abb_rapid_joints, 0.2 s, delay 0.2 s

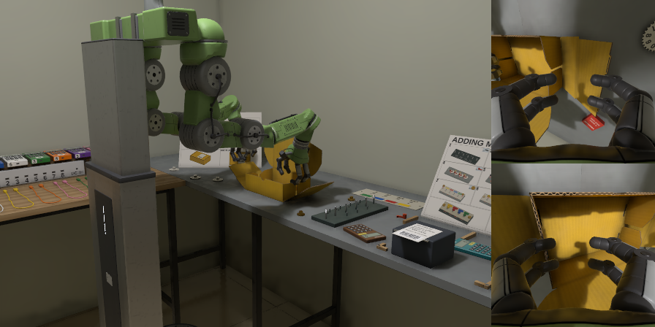R joints -4 -7 79 27 62 -118 -43, 542 -75 72, 1 37 -93, 1 93 37, 45, tips 19 -31 130, 18 30 131, -18 30 131, -18 -30 131. L joints 13 0 69 38 83 -144 -38, 537 194 104, -2 -43 -90, 0 90 -43, 45, tips 18 31 130, 18 -30 131, -18 -31 131, -18 31 131. Torso joints 692. Base. Camera -642 -1294 510, 61 77 -22, 78 -62 -1
T_ROB_R: MoveAbsJ [-3.6,-6.8,79.1,26.6,61.7,-118.2,-43.3], vmax, fine, tool0;
T_ROB_R: g_MoveTo 44.7;
T_ROB_R: Set_thumb [18.5,-30.6,130.1];
T_ROB_R: Set_index [18.4,30.1,130.7];
T_ROB_R: Set_middle [-18.4,30.1,130.7];
T_ROB_R: Set_ring [-18.4,-30.1,130.6];
T_ROB_L: MoveAbsJ [12.6,-0.1,68.7,37.6,83.0,-143.9,-37.8], vmax, fine, tool0;
T_ROB_L: g_MoveTo 44.9;
T_ROB_L: Set_thumb [18.5,30.7,130.5];
T_ROB_L: Set_index [18.4,-30.2,130.7];
T_ROB_L: Set_middle [-18.4,-30.5,130.6];
T_ROB_L: Set_ring [-18.4,30.6,130.8];
Set_torso [692.4];
Set_base [0.0,0.0,0.0];

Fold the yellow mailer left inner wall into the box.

T_ROB_R: MoveAbsJ [-3.2,-6.5,77.8,26.2,62.3,-117.5,-44.3], vmax, fine, tool0;
T_ROB_R: g_MoveTo 47.6;
T_ROB_R: Set_thumb [18.5,-33.4,133.0];
T_ROB_R: Set_index [18.4,30.3,130.8];
T_ROB_R: Set_middle [-18.4,30.3,130.8];
T_ROB_R: Set_ring [-18.4,-34.9,132.8];
T_ROB_L: MoveAbsJ [22.8,9.2,58.8,34.1,81.1,-144.1,-49.3], vmax, fine, tool0;
T_ROB_L: g_MoveTo 44.7;
T_ROB_L: Set_thumb [18.5,30.8,130.5];
T_ROB_L: Set_index [18.4,-30.4,130.8];
T_ROB_L: Set_middle [-18.4,-30.4,130.6];
T_ROB_L: Set_ring [-18.4,30.7,131.0];
Set_base [0.1,0.0,0.0];
